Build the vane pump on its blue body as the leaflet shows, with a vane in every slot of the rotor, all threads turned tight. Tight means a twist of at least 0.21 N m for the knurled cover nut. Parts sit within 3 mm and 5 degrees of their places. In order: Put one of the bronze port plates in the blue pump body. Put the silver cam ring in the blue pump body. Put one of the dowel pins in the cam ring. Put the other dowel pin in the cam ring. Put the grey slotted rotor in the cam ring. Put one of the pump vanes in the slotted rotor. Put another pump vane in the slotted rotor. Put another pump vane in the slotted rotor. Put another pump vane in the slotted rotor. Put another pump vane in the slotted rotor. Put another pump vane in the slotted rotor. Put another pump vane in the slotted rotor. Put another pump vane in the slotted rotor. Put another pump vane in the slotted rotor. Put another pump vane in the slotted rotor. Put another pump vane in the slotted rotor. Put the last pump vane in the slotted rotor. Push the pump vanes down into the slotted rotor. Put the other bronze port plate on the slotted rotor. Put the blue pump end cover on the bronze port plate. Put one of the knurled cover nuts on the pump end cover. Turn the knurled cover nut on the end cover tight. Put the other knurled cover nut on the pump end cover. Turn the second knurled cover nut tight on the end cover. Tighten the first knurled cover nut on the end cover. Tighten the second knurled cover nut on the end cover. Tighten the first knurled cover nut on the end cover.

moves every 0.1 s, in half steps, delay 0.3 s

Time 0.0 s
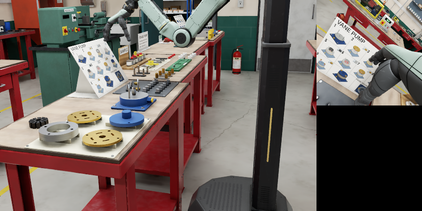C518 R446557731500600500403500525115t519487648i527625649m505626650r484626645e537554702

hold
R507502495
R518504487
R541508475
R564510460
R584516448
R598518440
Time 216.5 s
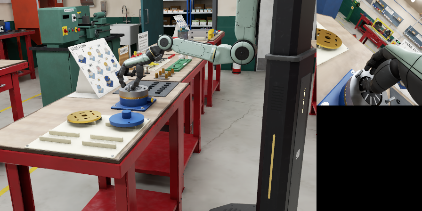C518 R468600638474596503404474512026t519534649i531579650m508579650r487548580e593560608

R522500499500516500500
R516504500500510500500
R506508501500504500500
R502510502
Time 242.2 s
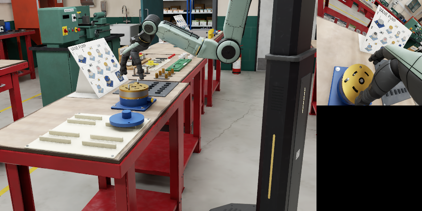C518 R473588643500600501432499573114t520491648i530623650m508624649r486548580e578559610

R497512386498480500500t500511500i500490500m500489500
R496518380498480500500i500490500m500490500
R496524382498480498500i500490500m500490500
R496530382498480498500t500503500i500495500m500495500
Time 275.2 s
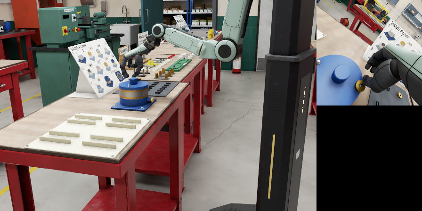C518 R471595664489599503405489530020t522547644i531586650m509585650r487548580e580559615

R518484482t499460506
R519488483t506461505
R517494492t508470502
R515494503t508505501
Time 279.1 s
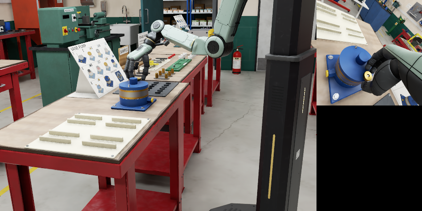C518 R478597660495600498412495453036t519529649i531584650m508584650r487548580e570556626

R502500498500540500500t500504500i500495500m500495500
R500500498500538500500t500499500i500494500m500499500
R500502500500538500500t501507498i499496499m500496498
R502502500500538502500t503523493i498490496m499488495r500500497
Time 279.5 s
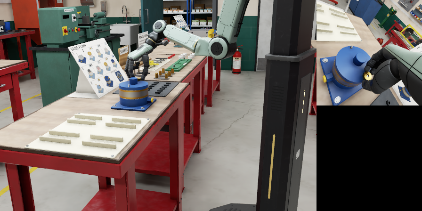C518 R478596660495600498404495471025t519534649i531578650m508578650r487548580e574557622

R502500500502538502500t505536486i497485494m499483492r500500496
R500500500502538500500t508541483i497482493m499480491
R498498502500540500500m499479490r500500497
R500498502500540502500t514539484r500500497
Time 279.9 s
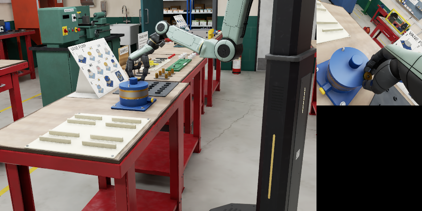C518 R478596659495600499400495500022t517534648i531574650m508577650r487548579e580559617

R500498502500540502500t517538484r500500497
R500498502500540500500t519538484r500501497
R500498500500540500500t521538484r500501497
R500496500500542502500
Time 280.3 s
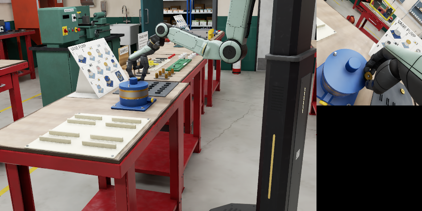C518 R478597659496600501403496526019t510537647i532572649m509577650r487548575e584559613

R500496500498542502500t526537484i495483493r500501497
R500498498498540500500
R499498496500540500500t525536484i495480492r500501498
R494498491500540500500i495478491m499487494r500502499
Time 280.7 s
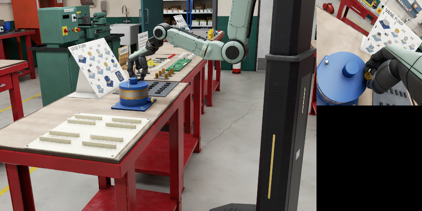C518 R478597660496600503417495556015t508540646i533573649m509575649r487549571e585559611

R491496488500536500500
R491496488500522500500t513532486i496480492
hold
R487496489498502500500
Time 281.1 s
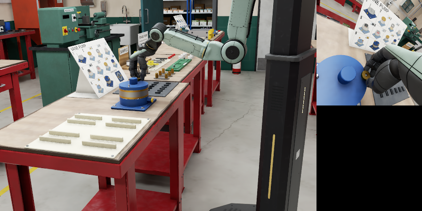C518 R479597661497600504437495578011t510542646i532576650m508567646r487551568e583559611

hold
Rt515530488i495477492m499489496
Rt515528490i495479493
Rt514516495i496485495m500497498r500499502
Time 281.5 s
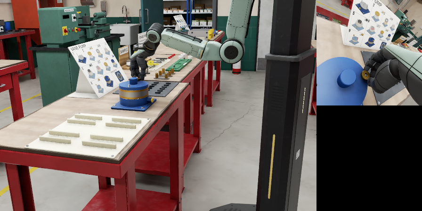C518 R479597661497600505446494584005t508547644i532576650m508565645r487552568e581559611

Rt510494503i499500499m501512502r500499506
R490500490t511477505i500511500m501518503r500496509
Rt512475504i500512499m501521503r500497508
Rt512479502i499511500m500515502r500499506
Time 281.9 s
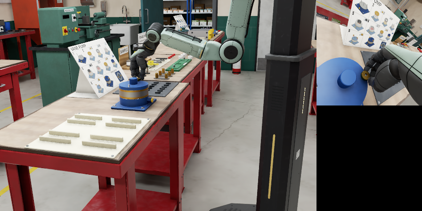C518 R479596661497600505447494584004t507548644i531576650m507566647r487552568e581559611

Rt507489500i499504500m500506501r500500503
R502502502t505493500m500501500
Rt503496500i500499500
Rt501499501
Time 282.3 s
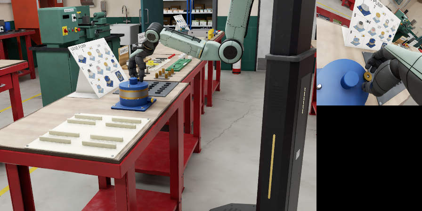C518 R478596659497600505446494584040t517527648i531587650m508585649r487548577e581559611

R500500498
R500496498t499502501
R500490498
R498478502t498503500
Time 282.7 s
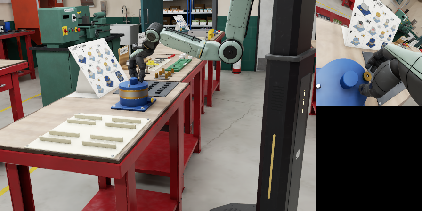C518 R478596660497600504446495584050t523519648i530589650m508589650r487548579e581559611

R500468508t498503499
R497466523500498500500t498503499
R495472544
R495488571500496498500
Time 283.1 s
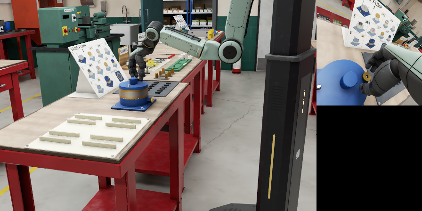C518 R478594660497600504446495584048t522521649i530588650m508588650r487548579e580559612

R494508592500494498500
R490524605500494500500
R492532610500494502500
R492536612502492502500
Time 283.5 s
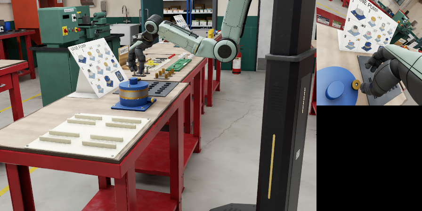C518 R477588669498600504444495583045t520524648i531588650m508588650r487548579e576558615

R490538613502492502500
R490538613502494502500
R492538612502494502500
R491538608502494502500
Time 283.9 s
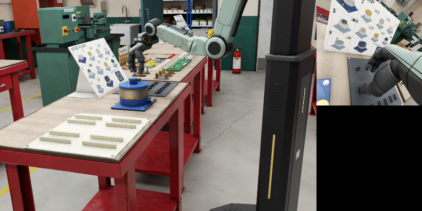C518 R475595693498600503439496579045t520524648i531588650m508589650r487548579e569556624

R490536605502494502500
R492534594502494502500
R493534581
R496534564502496502500
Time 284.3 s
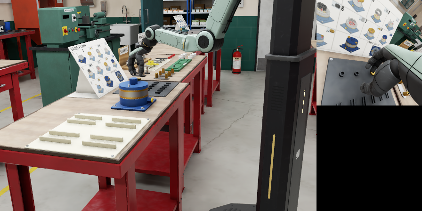C518 R473603718497600503435496576045t520524648i531588650m508589650r487548579e560550638

R496532546
R497526525
R498518509500500500500
R498510500
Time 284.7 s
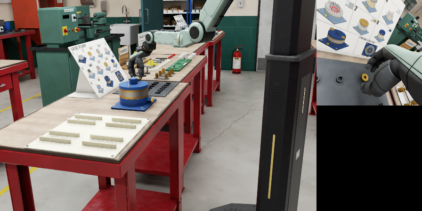C518 R471610735497600503433496574045t520524648i531588650m508589650r487548579e553541652

R500504498
hold
hold
R498506498
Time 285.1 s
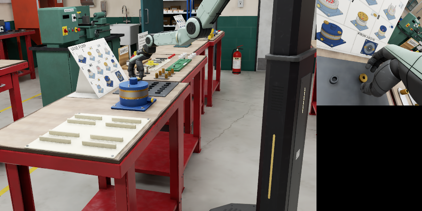C518 R471615740497600503432495573045t520524648i531588650m508589650r487548579e551538656

R496512499t500503500i500496500m500496500
R496520501502500502500t500504500i500495500m500495500
R496524501
R498520500t500503500
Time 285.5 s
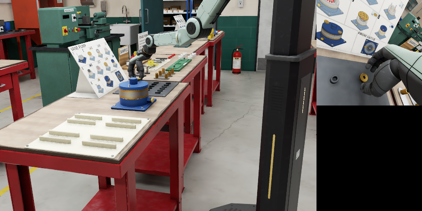C518 R471615739497600503432495573045t520524648i531588650m508589650r487548579e551538656

R498512500t501512498i500494499m500495499r500501497
Rt500501500i501500500m500500501r500500501
Ri500501500m500501500r500500501
Rt499494501
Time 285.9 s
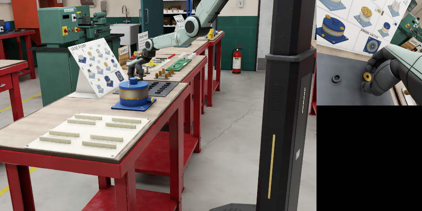C518 R470620739496600504432494573037t520528648i530584650m508584650r487548579e549536657

Rt499495501
Rt499498501i500499500m500498500
Rt500503500i500496500m500496500
R502504500t500504500m500496500
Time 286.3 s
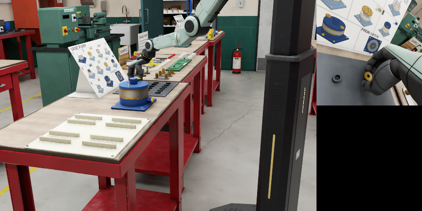C518 R469621739496600504432494573034t520530648i531583650m508584650r487548580e549536658

Rt500504500i500496500m500495500
Rt500504500i500496500m500495500
Rt499504500i500496500m500495500
Rt499501500i500495500m500501500
Rt499500500i500495500m500501500
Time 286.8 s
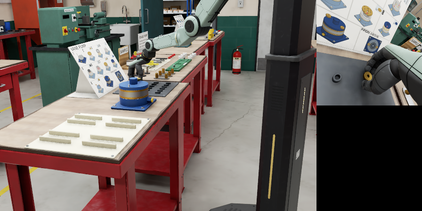C518 R470621739496600504432494573028t520532649i531579650m508579650r487548580e549536658

R500504500t500502500i500500499m500498500
Rt500510498i499498499m500494499r500500498
Rt501517496i499494498m499492497r500500496
Rt502521494i499491498m499491496
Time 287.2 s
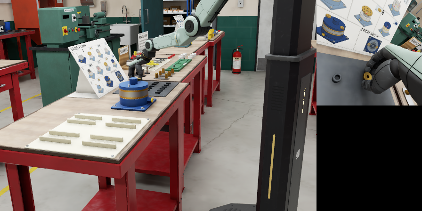C518 R470621739496600504432494573025t520532649i531575650m508578650r487548580e549536658

Rr500500496
Ri499491497m500490496r500500497
Rr500500497
R500500500r500501497
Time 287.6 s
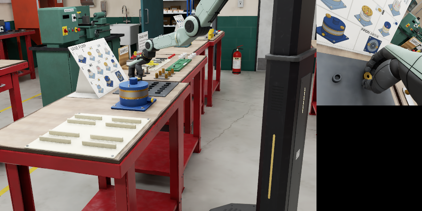C518 R470621739496600504432494573021t520535649i531574650m508576650r487549576e549536658

R500494498
R501484494500498500500t501519494r500501497
R500474484500494500500
R500466465500486500500r500501497
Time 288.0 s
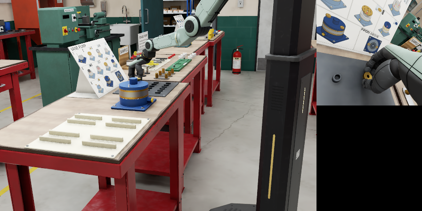C518 R470621739496600504432494573020t520535649i531574649m508576650r487549572e549536657

R500462445500480500500
R498460425500474500500
R499460410500470500500r500501499
R498460398498466500500
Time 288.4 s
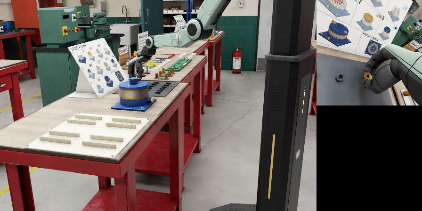C518 R470617737496600504429494571020t520535648i531574649m508576650r487550570e553541653

R499458392498462498500
R498456388498460498500
R498456388498460500500
R498456388498460500500
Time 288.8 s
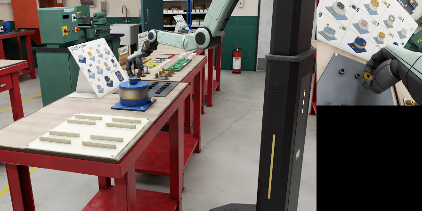C518 R470607716495600504415494552020t520535648i531574649m508576650r487551567e561549641

R498456388498460498500
R498456388498460498500
R498456388498460498500
R497460386498460498500
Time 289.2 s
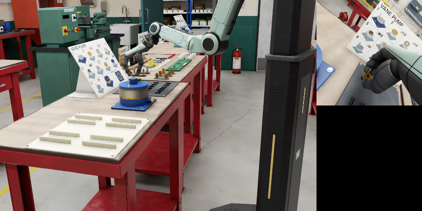C518 R470597692494600503403494524020t520535648i531574649m508576650r487551567e567554631

R497466386496460499500
R497476384496460499500
R497484384498458498500
R499502394498462498500
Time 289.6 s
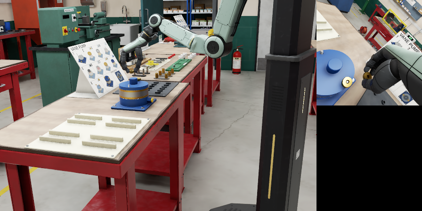C518 R470588670494600502400494498020t520535648i531574649m508576650r487551567e570556624

R498518408498468500500
R497528433498476500500
R499532457498484500500
R499528478498492500500
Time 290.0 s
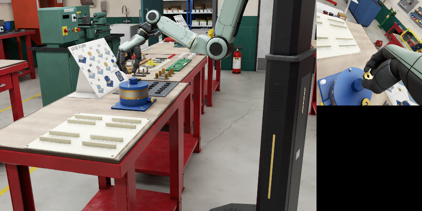C518 R470584645495600500405495468020t520535648i531574649m508576650r487551567e571557620

R500520492
hold
hold
hold
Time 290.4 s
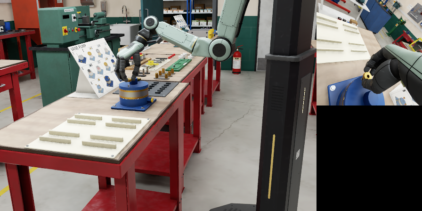C518 R469590631495600499412495453020t520535648i531574649m508576650r487551567e572557617

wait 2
R498502500
R498506500498498498500
R500508500
R500510500t500518495i498491497
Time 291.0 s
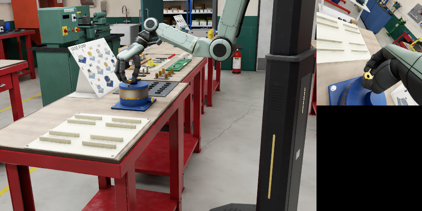C518 R469592631495600498412495453020t520535648i531574649m508576650r487551567e573557617

R500508500
R500504500
R500502500
hold
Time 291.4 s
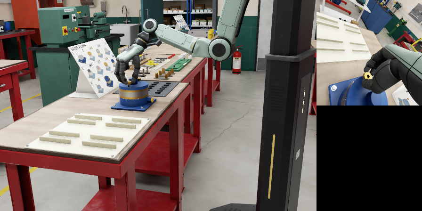C518 R469593631496600497412495452020t520535648i531574649m508576650r487551567e572557617

hold
hold
R500502500
R500504500
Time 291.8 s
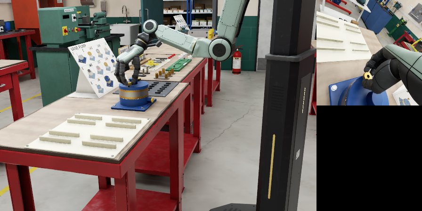C518 R469594631496600497412495452020t520535648i531574649m508576650r487551567e572557617

R500506500
R498504500500502500500
R498502500500514500500
R498502500500530500500
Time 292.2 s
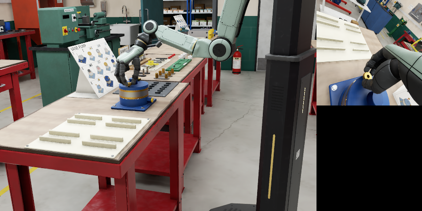C518 R469595631496600497412495452020t520535649i531574649m508575650r487551567e572557617

R498502500500546500500
R498502500500556500500
R498502500500560500500
R498502500502560500500
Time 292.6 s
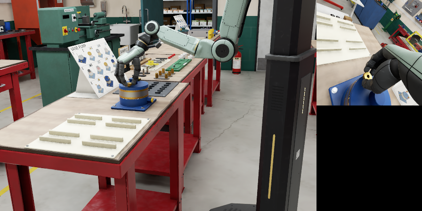C518 R469595631496600498406495467020t520535649i531573649m508575650r487551567e575558616

R498502500502560502500
R498502500500558502500
R498502500500556500500
R498502500500558500500
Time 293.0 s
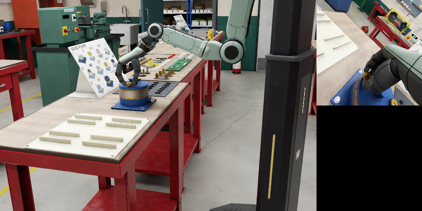C518 R469595631496600499400496505020t520535649i531573649m508575650r487551567e582559611

R498502500502558500500
R498502500502558500500
R498502500500560500500
R498502500500558500500
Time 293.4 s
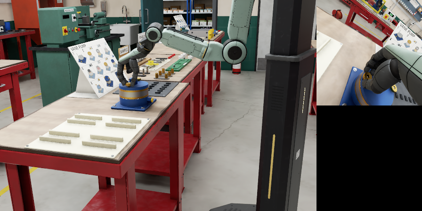C518 R469595631496600502415495553020t520535649i531573649m508575650r487551567e583559609

R500502500500544498500
R500502500500526498500
R500502500500512498500
hold
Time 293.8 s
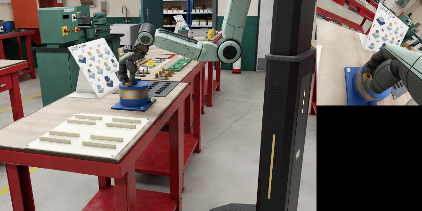C518 R469595631496600504445495584020t519535649i531573649m508575650r487551567e576558608

R500502500
R500502500500500500500
hold
Rt501515496i498494498m500493497
Rt500505499i499498499m500497499
